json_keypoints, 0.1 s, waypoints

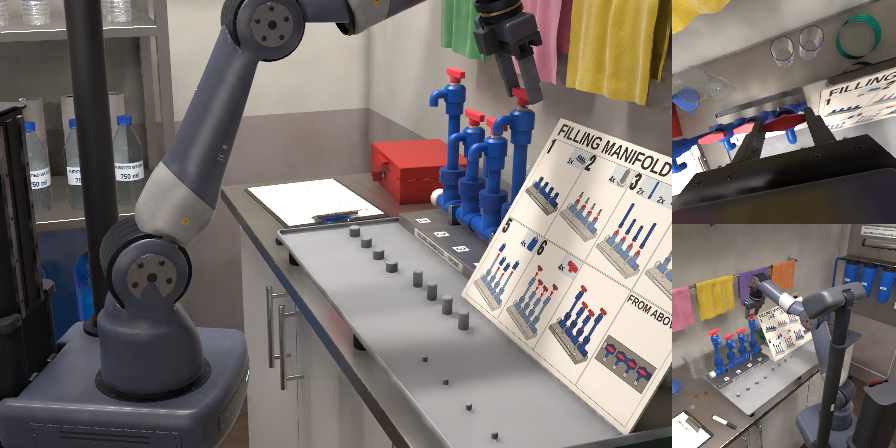R 579 261 340, 31 14 -94, 42 -91 0, 57. Base. Camera 473 -1126 580, -12 94 -31, 99 13 -1
{"arm": {"points": [541.4, 243.4, 452.4, 563.1, 295.5, 339.8, 595.1, 225.7, 339.9]}, "base": [0.0, 0.0, 0.000]}

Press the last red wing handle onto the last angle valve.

{"arm": {"points": [540.3, 242.8, 440.7, 562.9, 290.7, 327.9, 591.4, 230.0, 327.8]}, "base": [0.0, -0.1, 0.000]}
